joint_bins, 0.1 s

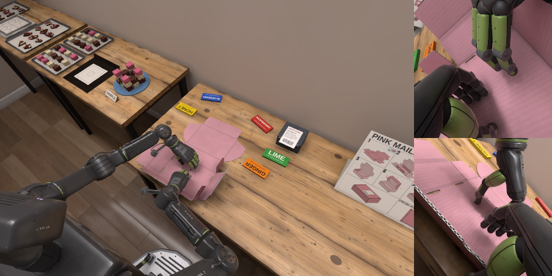R joints 41 18 -76 104 4 -71 63, 444 49 836, 16 8 -98, 93 33 18, 74, tips 15 1 124, 21 90 125, 4 90 125, -13 91 121, -28 93 108. L joints 50 15 -42 53 74 -76 -72, 553 87 817, 1 0 -100, -3 100 -1, 43, tips 14 -19 123, 21 -76 125, 4 -77 125, -12 -79 122, -28 -81 109. Torso joints 459. Base. Camera 142 -389 1842, 47 37 -80, 54 -84 -8

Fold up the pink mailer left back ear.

133 123 131 119 145 122 121 188 128 128 128 128 128 128 128 128 128 128 128 128 128 128 128 128 128 128 128 128 128 128 121 128 128 128 128 128 128 128 128 128 128 128 128 128 128 128 128 128 128 128
